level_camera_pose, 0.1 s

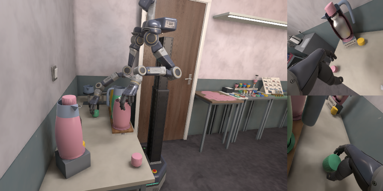R -400 582 1312, 0 100 0, -25 0 -97, 74, tips 15 2 125, 24 91 126, 6 91 125, -10 40 66, -21 39 60. L -78 346 896, 1 100 0, 45 -1 89, 67, tips 15 -6 124, 24 -87 125, 7 -87 125, -10 -41 65, -22 -39 59. Base. Camera 635, 2 29 96, 100 -8 0
R400646578500600500475500403074t500500500i500500500m500500500r500500500l500500500 L480587474501600500545499589067t500500500i500500500m500500500r500500500l500500500 B500500500

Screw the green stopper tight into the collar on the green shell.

R400646578500600500475500403065t500506500i500492500m500492500l501500501 Li500499500m500501500
